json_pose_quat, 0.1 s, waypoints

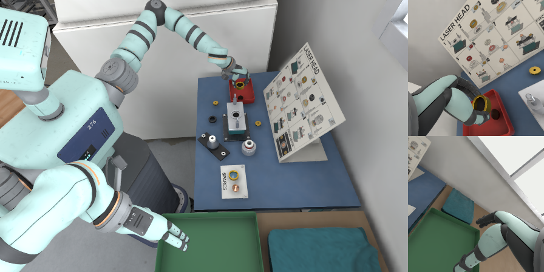R 480 -138 351, 0 0 -100, 100 0 0, 81, tips 13 -10 103, 18 89 104, 3 90 105. L 417 560 130, 0 0 -100, -75 -67 0, 34, tips 12 -15 105, 18 -60 105, 3 -62 105. Base. Camera 636 -160 801, -32 48 -82, 91 41 -11
{"right": {"position": [0.480, -0.138, 0.351], "rotation": [0.001, -0.707, -0.707, 0.001], "gripper": 0.081, "thumb": [0.013, -0.010, 0.103], "index": [0.018, 0.089, 0.104], "middle": [0.003, 0.090, 0.105]}, "left": {"position": [0.417, 0.560, 0.130], "rotation": [0.002, 0.913, -0.409, 0.000], "gripper": 0.034, "thumb": [0.012, -0.015, 0.105], "index": [0.018, -0.060, 0.105], "middle": [0.003, -0.062, 0.105]}, "base": [0.000, 0.000, 0.000]}

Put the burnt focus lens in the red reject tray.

{"right": {"rotation": [0.001, -0.707, -0.707, 0.000]}, "left": {"position": [0.402, 0.628, 0.067], "rotation": [0.000, 0.919, -0.395, -0.003], "gripper": 0.019, "thumb": [0.014, -0.027, 0.102], "index": [0.018, -0.052, 0.104], "middle": [0.003, -0.058, 0.105]}}
